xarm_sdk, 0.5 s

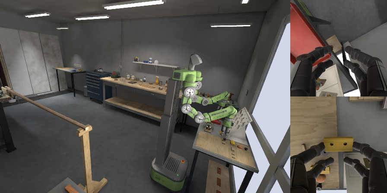R 482 -21 59, 1 -1 -100, 0 100 -1, 55, tips 19 -35 147, 18 36 147, -18 19 144, -18 -19 144. L 441 476 97, 0 0 -100, 54 84 -1, 26, tips 18 21 146, 18 -21 147, -18 -21 147, -18 21 147. Base. Camera 278 -1432 766, -44 84 -32, 87 49 8
right.set_servo_cartesian([481.8, -20.8, 58.5, -179.6, 0.3, 179.8])
right.set_gripper_position(367)
right.move_thumb(18.9, -35.0, 146.6)
right.move_index(18.4, 35.5, 146.6)
right.move_middle(-18.4, 18.9, 143.6)
right.move_ring(-18.4, -19.1, 143.8)
left.set_servo_cartesian([441.2, 475.6, 96.9, -179.7, -0.1, 147.0])
left.set_gripper_position(173)
left.move_thumb(18.4, 21.0, 146.3)
left.move_index(18.4, -20.6, 146.7)
left.move_middle(-18.4, -20.6, 146.7)
left.move_ring(-18.4, 20.6, 146.7)
base.move(0.0, 0.0, 0.0)

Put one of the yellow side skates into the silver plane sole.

right.set_servo_cartesian([416.7, 81.1, 56.1, -179.9, 0.1, 179.8])
right.set_gripper_position(270)
right.move_thumb(18.4, -28.3, 145.6)
right.move_index(18.4, 24.8, 145.2)
right.move_middle(-18.4, 25.4, 145.5)
right.move_ring(-18.4, -25.5, 145.6)
left.set_servo_cartesian([440.9, 475.7, 97.1, -179.8, -0.1, 147.0])
left.set_gripper_position(172)
left.move_thumb(18.4, 21.1, 146.3)
left.move_index(18.4, -21.0, 146.8)
left.move_middle(-18.4, -21.0, 146.8)
left.move_ring(-18.4, 20.9, 146.8)
base.move(-0.1, 0.0, 0.0)
